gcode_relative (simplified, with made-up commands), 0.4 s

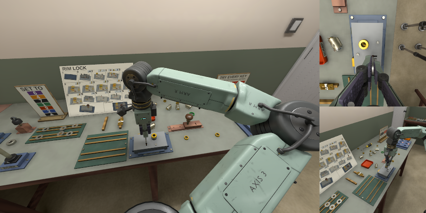R 556 -6 112, 0 0 -100, -100 1 0, 3. Base. Camera 241 -14 490, 78 -13 -61, -16 -99 0

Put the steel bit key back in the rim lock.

G91 G1 X-0.9 Y0.3 Z-6.6 A0.0 B0.0 C0.0 S0.0
